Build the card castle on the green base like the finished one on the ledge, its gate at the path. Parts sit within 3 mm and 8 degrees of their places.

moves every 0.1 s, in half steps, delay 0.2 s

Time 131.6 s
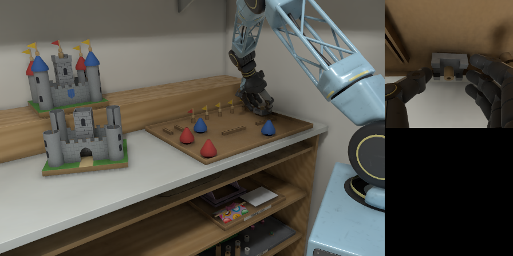C520 R578600599540587530446496584057t500460677i530543678m500540679r470543678e549484477

Rt500506500m500498501
Rt500506500m500498501
Rt500506500m500497501
Rt500506500m500497500
Rt500506499m500496500
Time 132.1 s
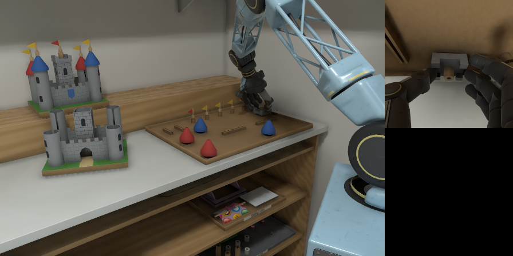C520 R578600599540587530446496584046t500468677i530543678m500538681r470543678e549484477

Rt500506499m500496500
Rt500506499m500496500
Rt500505500m500496500
Rm500496500
Rt500504500m500496500
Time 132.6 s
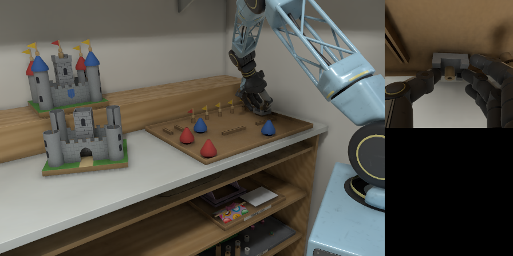C520 R578600599540587530446496584034t500476676i530543678m500533681r470543678e549484477

Rt500505499
Rt500507498
Rt500508497m500495499
Rt500508497
Rt500508497
hold
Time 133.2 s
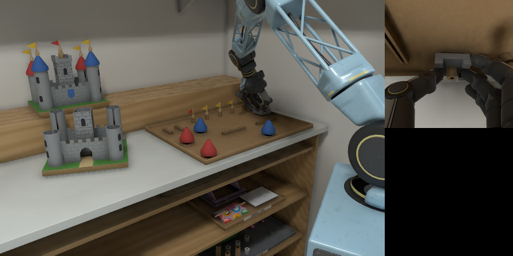C520 R578600599540587530446496584031t500479676i530544678m500533682r470543678e549484477

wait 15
R500496500
R500494500
hold
hold
hold
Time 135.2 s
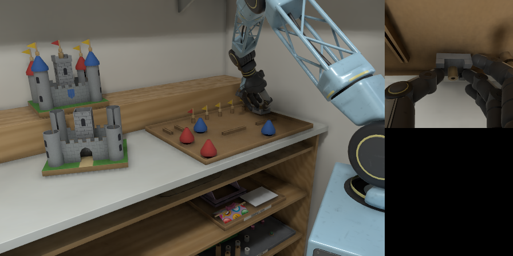C520 R578600599540587530446496584031t500480676i530545678m500534682r470543678e549484477

hold
hold
R500502500
R500504500
R499504498
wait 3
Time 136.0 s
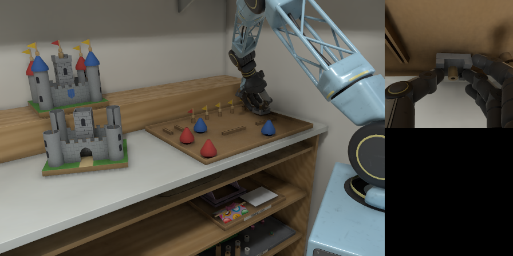C520 R578600599540587530446496584031t500480676i530545678m500534682r470543678e549484477

hold
Re480508496
Re466516492
Re459520490
Re461520491
R503500501e460522492
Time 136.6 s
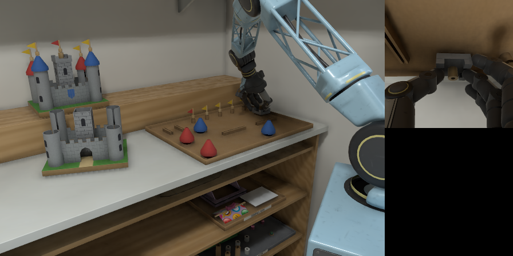C520 R577600599540587530446496584031t500480676i530545678m500534682r470543678e545485476

Re460524492
Rt500499500e461526491
Ri500499500m500497499
Rt500501500i500501500m500501500
Rt500501500r500501500
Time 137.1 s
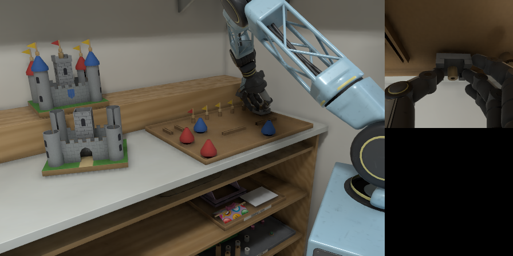C520 R578600599540587530446496584031t500479676i530545678m500534682r470543678e535491474

Rt500500499i500502500m500502500
Rt500499500i500502500m500502500r500502500
Rt500497500i500502500m500503500r500503500
R500498500499500503500t500490500i500506500m500504498r500506500
R499496503494500508500t500484500i500508500m500505497r500509500
R501496504492500513500t500480500i500511500m500506497r500511500
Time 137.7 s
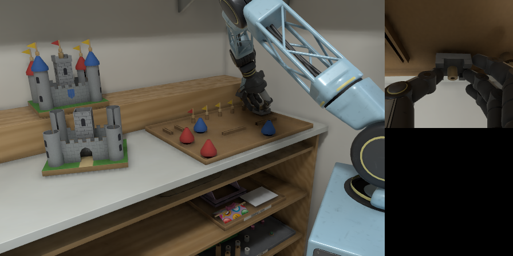C520 R578600599540587530446496584036t500478676i530547678m500537682r470545678e535491474

R501496504490500516500t500482500i500511500m500507498r500511500
R501494502490500516500t500486500i500509500m500506499r500508500
R499492504490502516500i500504500r500504500
R499494504488502514500r500501500
R499496504488500514500t500498500i500499500r500499500
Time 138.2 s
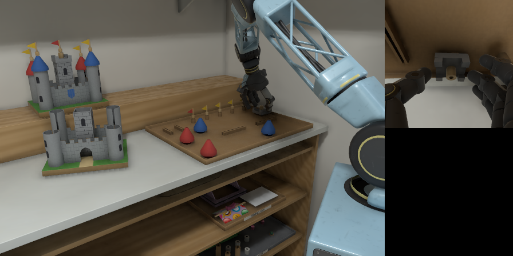C520 R577599600531592524446496584065t500456676i530561678m500544678r470558678e543488478

R501494504490500516500i500498500r500498500
R501494504490500516500i500497500r500497500
R501496502493500511500i500497500r500497500
Ri500497500r500497500
R500500500499500503500i500497500r500497500
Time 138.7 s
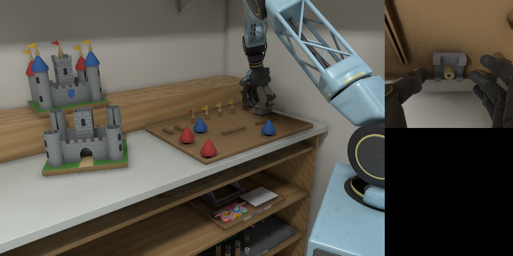C520 R577598601518597514447498585071t500452676i530560678m500546678r470558678e554487484

Ri500496500r500497500
Rr500497500
Ri500497500r500497500
Ri500497500r500496500
R499508498i500497500
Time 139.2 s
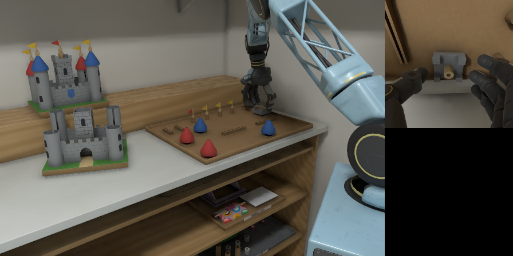C520 R577598601516598513447498585071t500452676i530555678m500546678r470554678e555487485

R499518498i500496500r500497500e488508502
R497526499500498500500r500497500e487512504
R497528499i500497500r500497500
R502520499i500497500r500496500
Ri500497500
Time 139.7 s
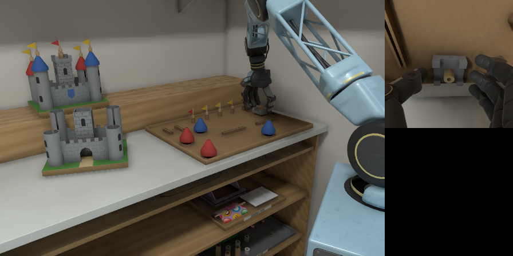C520 R577602601516598513447498585071t500452676i530551678m500546678r470549678e553489486

R500500500i500496500
hold
Ri500499500
Rt500504500i500497500m500496500r500496500
Rt500507500i500494500m500493500r500493500
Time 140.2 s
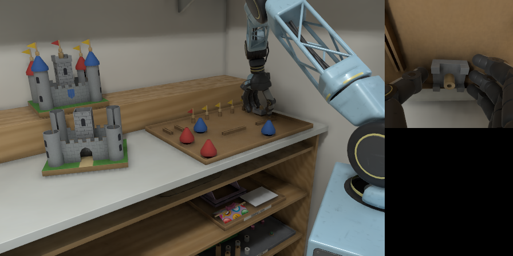C520 R577604600516598513447498585071t500452676i530547678m500546678r470546678e553490486

Rt500510500i500491500m500490500r500490500
Rt500506500i500489500m500495500r500495500
Rt500505500i500495500m500495500r500495500
Rt500500499i500495500m500499500r500499500
Rt500504500i500500499m500498500r500498500
Rt500507498i500499499m500497499r500497499
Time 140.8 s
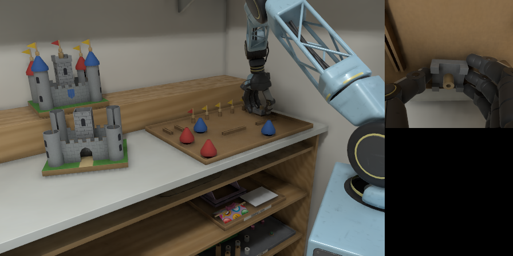C520 R577604600516598513447498585055t500459676i530537678m500538678r470537678e553490486

Rt500510498i500498499m500496499r500496499
hold
R500490500i500496500m500495499r500496499
R497474499
R491450492
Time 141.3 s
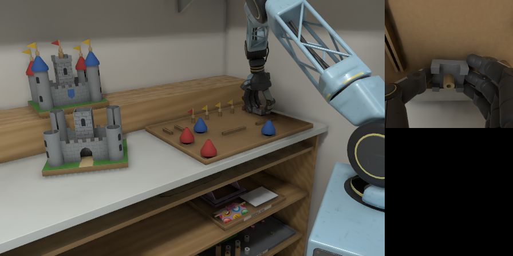C520 R577603601516598513447498585053t500461675i530537678m500537678r470537678e553490486

R480432483
R458422467
R435422449
R416428437
R410438428
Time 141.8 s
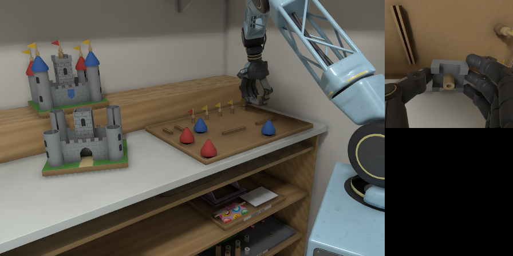C520 R569587594516598514447497585053t500461675i530537678m500537678r470537678e551480476

R406446425e467464423
R404452424
R401458423499502498500
R401460423500504500500
R399464421498506501500
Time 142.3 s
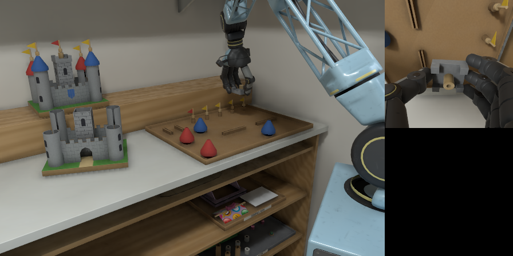C520 R547574577516598514447497585053t500461675i530537678m500537678r470537678e546472459

R401464421498506501500
R401466423497508499500
R401464421497508499500e473492443
R400464423498508501500e474494445
R400462425498508501500
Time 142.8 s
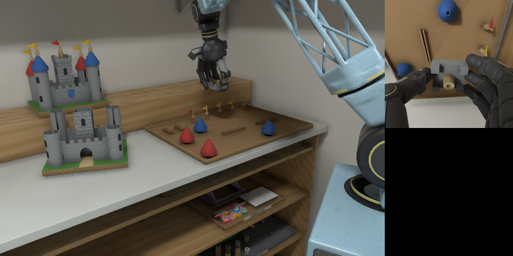C520 R519563555518598513452497588053t500461675i530537678m500537678r470537678e539466439

R402458424498508501500
R402458424500508500500
R402456424500510500500
R402458424498510501500
R401460427498510501500
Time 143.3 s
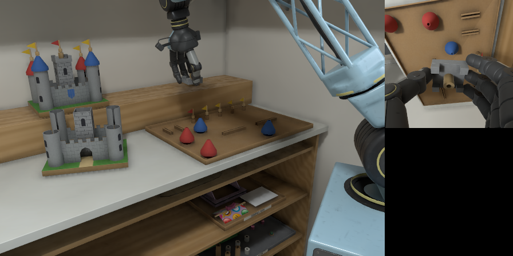C520 R493552535518598512459497591053t500461675i530537678m500537678r470537678e534464426

R401462427498508501500e467518471
R397466428498508501500
R394472431498510501500
R391480434500510500500
R389488437500508500500
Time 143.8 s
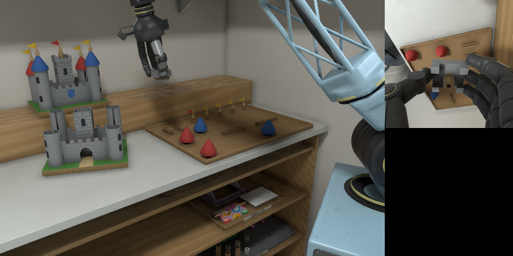C520 R467543516519598509467497594053t500461675i530537678m500537678r470537678e526469419

R384500441498508501500
R384512447498508501500
R383522451498508501500
R380530455498506501500
R389536462500506500500
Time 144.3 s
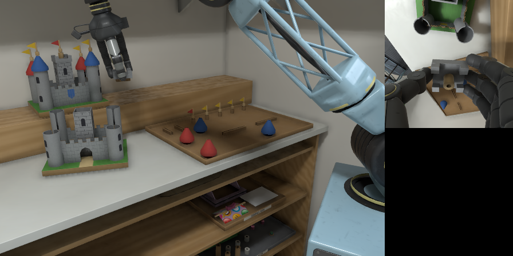C520 R437543501520598508474497597053t500461675i530537678m500537678r470537678e511483420

R401540467501506502500
R424538474499504503500
R448534483499502503500
R473536494
R489540499
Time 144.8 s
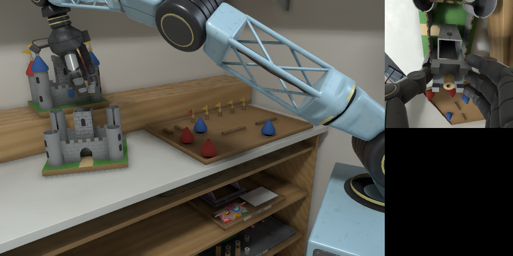C520 R415552493520598507478497598053t500461675i530537678m500537678r470537678e499501427

R498532501
hold
hold
R503498501
hold
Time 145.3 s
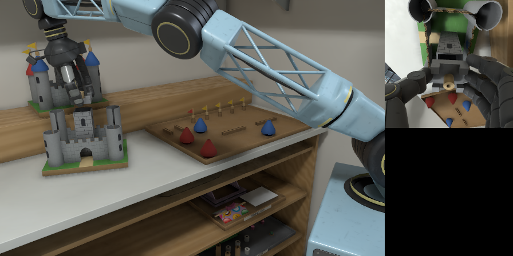C520 R412559492520598507479497598053t500461675i530537678m500537678r470537678e497505427

R500502500
R498510501
R496520501501500502500e494504489
R498524501e493502485
R500520500
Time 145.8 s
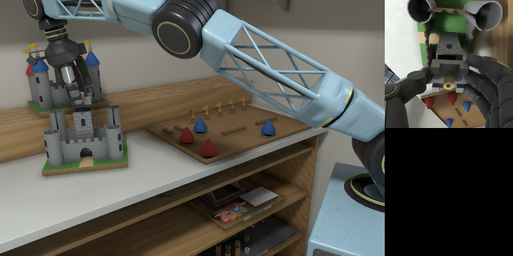C520 R412561492519598507479497598053t500461675i530537678m500537678r470537678e496505426

R500518500
R500516500
hold
R500504500
hold
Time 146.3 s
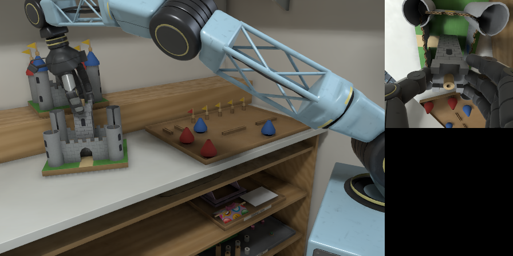C520 R412565492519598507479497598053t500461675i530537678m500537678r470537678e496505424

hold
R500500500500502500500t500505500i500497500m500497500r500497500
Rt500501500i500499500m500499500r500499500
Rt500499500i500501500m500501500r500501500
hold
Rt500499500i500501500m500501500r500501500
R500498500i500502500m500501500r500501500
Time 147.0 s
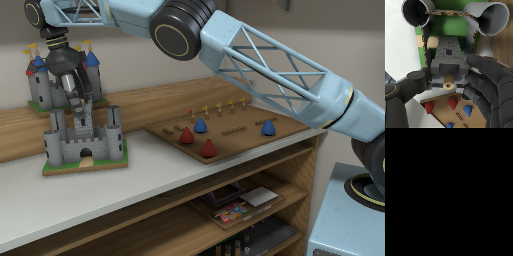C520 R412565492519598507479497598056t500459676i530538678m500539678r470538678e496505424

R500480500t500497500i500504500m500503500r500503500
R501462502t500494500i500506500m500505500r500506500
R501446502m500505500
R504446501
R516450499
R534456502500498500500
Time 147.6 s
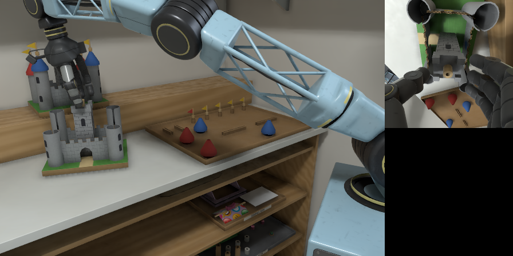C520 R412557492519598507479497598066t500454676i530543678m500543678r470543678e496505427

R560458504
R582462507499498503500
R595476515499498504500
R600494524499496504500
R605512533499494504500
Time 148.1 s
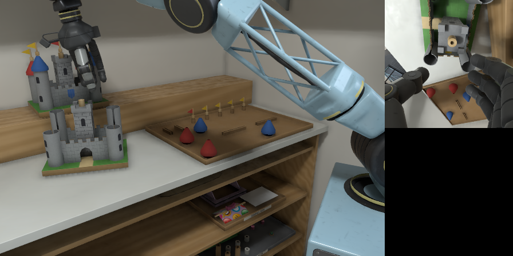C520 R425547494517598507478497598068t500453676i530544678m500544678r470544678e504491421

R612516542498494507500e567430478
R617518549499494509500
R615522551499494509500
R613530552498494507500
R613540550496494508500
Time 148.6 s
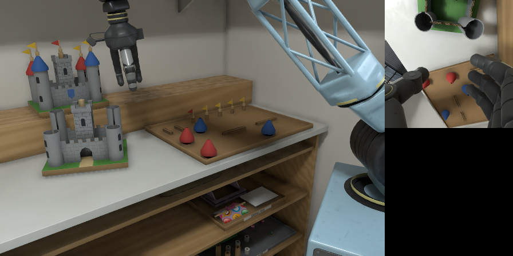C520 R457551505509599506473497596068t500453676i530544678m500544678r470544678e526468414

R610552547496494508500
R606558543498494507500
R596570538498496507500
R584586532498496507500e516494522
R564598523499496504500
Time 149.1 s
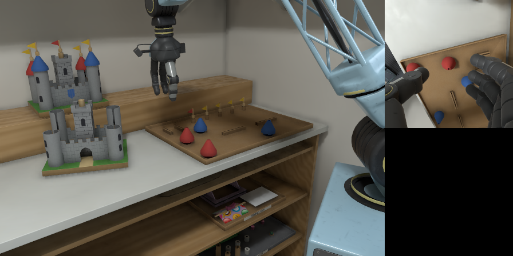C520 R484565517502600503468498595068t500453676i530544678m500544678r470544678e540460420

R538600515499498503500
R520588508
R508568504
R502542499
R499516498
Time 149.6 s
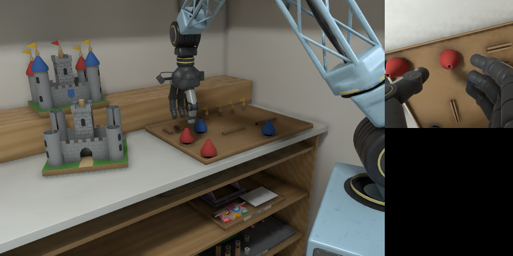C520 R494588520499600502466498594068t500453676i530544678m500544678r470544678e536463427

hold
hold
R500500500
R499510503
R497526505503498501500
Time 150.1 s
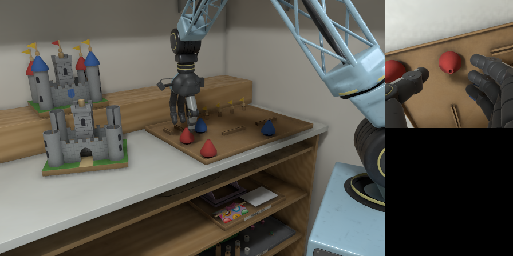C520 R494591520499600502466498594068t500453676i530544678m500544678r470544678e535464427

R497542505
R499550503
R500550500
R500544500
R500532500
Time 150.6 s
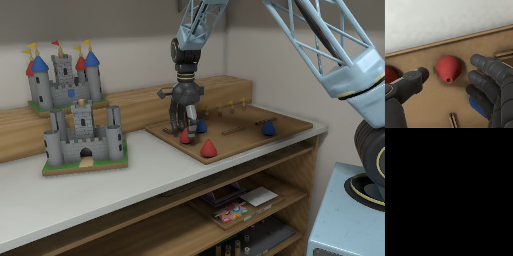C520 R494599521499600503466497594068t500453676i530544678m500544678r470544678e533466429

hold
hold
R502498499
hold
Rt500504500i500496500m500496500r500497500
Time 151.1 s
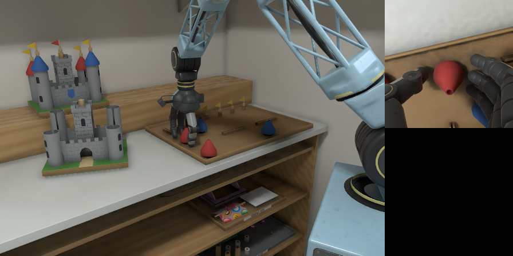C520 R494605521499600503466497594068t500453676i530544678m500544678r470544678e530469431

Rt500507500i500493500m500493500r500493500
Rt500510500i500490500m500490500r500490500
Rt500511500i500495500m500495500r500490500
Rt500505500i500495500m500495500r500495500
Rt500501500i500499500m500499500r500501500
Rt500501499i500498499m500497499r500501500
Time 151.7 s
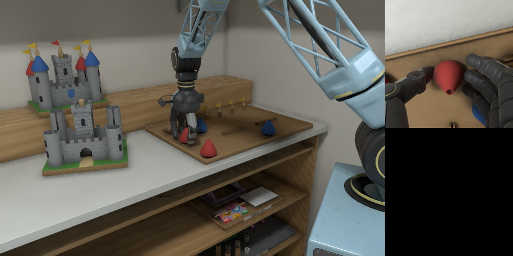C520 R494605521499600503466497594051t500463676i530536678m500537678r470534678e530469431

Rt500505499i500497499m500495499r500499500
Rt500507498i500497499r500496499
Rm500495499
R500492500t500507499i500497500m500493499r500497500
R500478500r500498500e503496489
R492456496m500492499
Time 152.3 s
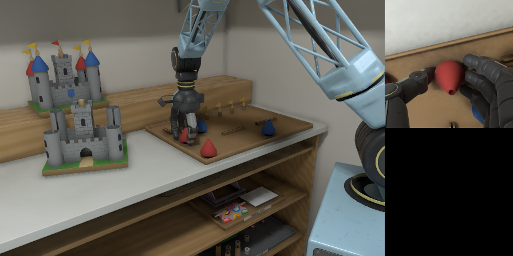C520 R494605521499600503466497594049t500464675i530532677m500537678r470532677e530469431

R479438488t500506499i500498500m500491499r500498500
R460426479
R440422469
R421424458
R411428453t500507499i500499500m500490498r500499500
